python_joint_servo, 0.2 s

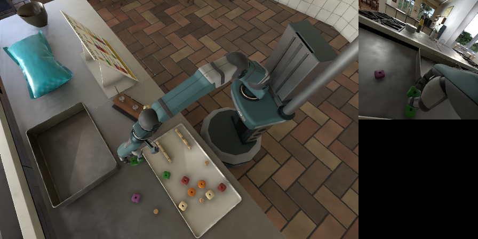R joints -19 39 64 37 22, 737 264 80, 0 24 -97, 100 3 0, 15, tips 15 25 124, 15 67 125, 7 44 64. Torso joints 504. Camera 583 477 810, -9 -43 -90, -97 23 -1
arm.servo_j([-0.335, 0.689, 1.123, 0.641, 0.392])
arm.gripper.move(0.015)
arm.move_thumb(0.015, 0.025, 0.124)
arm.move_index(0.015, 0.067, 0.125)
arm.move_middle(0.007, 0.044, 0.064)
torso.move(0.504)

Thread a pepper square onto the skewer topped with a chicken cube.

arm.servo_j([-0.292, 0.563, 1.244, 0.647, 0.392])
arm.gripper.move(0.000)
arm.move_thumb(0.016, 0.036, 0.121)
arm.move_index(0.016, 0.056, 0.123)
arm.move_middle(0.007, 0.044, 0.063)
